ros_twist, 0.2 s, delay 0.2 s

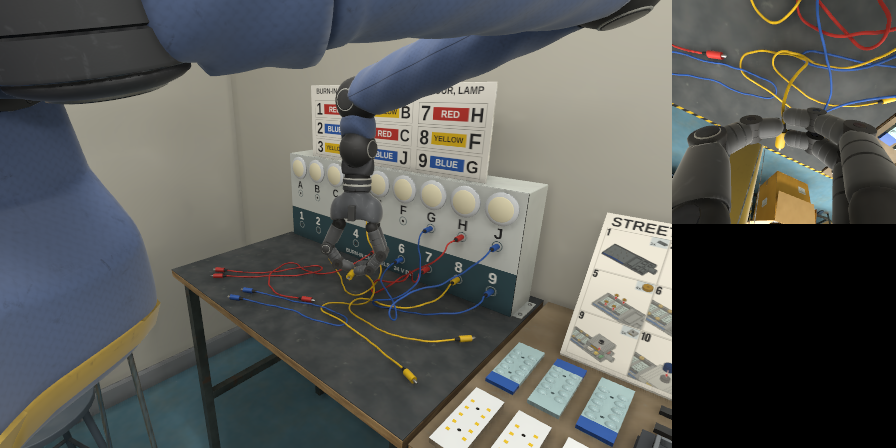R 597 -282 133, -12 -1 -99, 5 -100 0, 0, tips 0 -13 159, 15 8 159, -15 11 161. Base. Camera -148 -495 511, 89 31 -33, 32 -95 -1

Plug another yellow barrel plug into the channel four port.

twist: {linear: {x: 0.126, y: 0.128, z: 0.000}, angular: {x: 0.01, y: -0.01, z: -1.72}}
gripper: {position: 0.000}
thumb: {thumb_x: 0.000, thumb_y: 0.006, thumb_z: 0.000}
index: {index_x: 0.000, index_y: -0.006, index_z: -0.003}
middle: {middle_x: 0.000, middle_y: -0.005, middle_z: 0.000}
cmd_vel: {linear: {x: 0.000, y: 0.000}, angular: {z: 0.00}}
